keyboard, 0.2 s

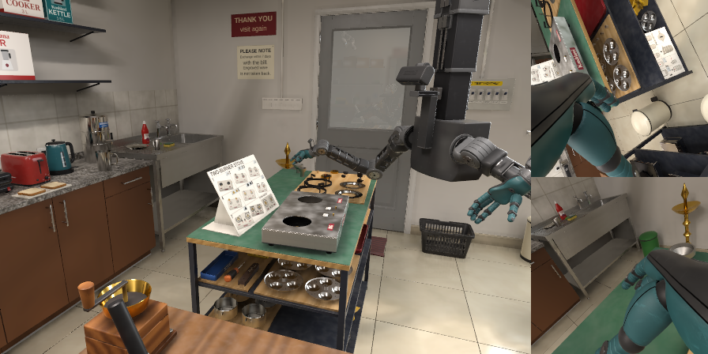R 172 495 2213, -78 62 -6, -8 0 100, 59, tips 15 -4 124, 15 97 125, 6 44 75, -10 40 66. L 665 391 981, -62 64 -45, 25 -38 -89, 96, tips 15 12 123, 21 -106 124, 4 -106 125, -13 -107 122. Base. Camera 1496, 0 26 97, 100 0 0

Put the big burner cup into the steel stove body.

R> d24 w41 e4 x1
